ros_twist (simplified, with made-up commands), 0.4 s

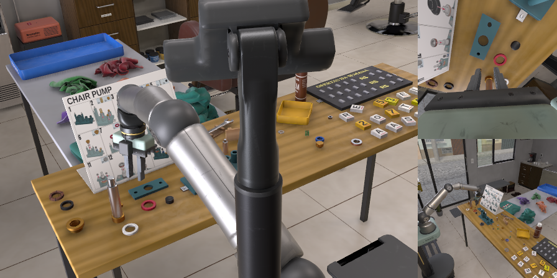R 684 44 90, -7 12 -99, -87 -50 0, 29. Base. Camera -426 400 861, 76 -41 -51, -50 -86 -6

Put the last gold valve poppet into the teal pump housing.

twist: {linear: {x: 0.002, y: 0.129, z: -0.088}, angular: {x: 0.04, y: 0.03, z: 0.00}}
gripper: {position: 0.029}
cmd_vel: {linear: {x: 0.000, y: 0.000}, angular: {z: 0.000}}
